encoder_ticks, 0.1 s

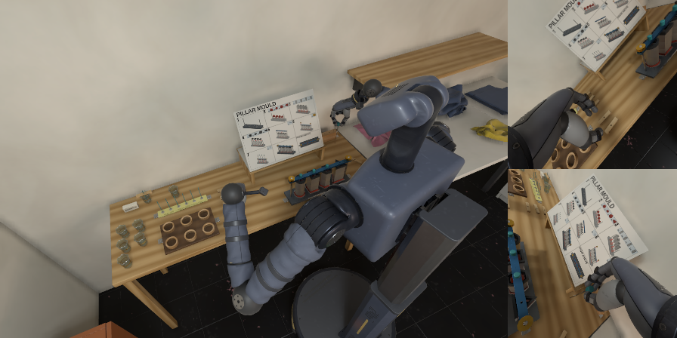R joints 25 58 -9 115 68 -81 2, 500 -322 284, 0 0 -100, 89 45 0, 6, tips 15 35 124, 24 56 126, 6 56 125, -10 42 57, -22 42 52. L joints 4 42 3 130 54 -86 -1, 430 268 217, 0 0 -100, -87 50 0, 31, tips 16 -24 124, 24 -70 125, 7 -70 125, -10 -40 66, -22 -39 59. Torso joints 792. Base. Camera -176 536 1097, 60 -34 -72, -56 -83 -8
2333,2709,1942,3356,2822,1128,2074,6,15,35,124,24,56,126,6,56,125,-10,42,57,-22,42,52,2093,2530,2079,3526,2659,1066,2038,31,16,-24,124,24,-70,125,7,-70,125,-10,-40,66,-22,-39,59,792,0,0,2048

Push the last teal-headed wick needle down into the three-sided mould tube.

2297,2729,1968,3406,2864,1131,2055,0,15,43,122,23,52,124,6,52,123,-11,42,56,-21,41,52,2090,2530,2082,3528,2660,1066,2038,31,16,-24,124,24,-69,125,7,-70,125,-10,-40,65,-21,-39,59,792,0,0,2048
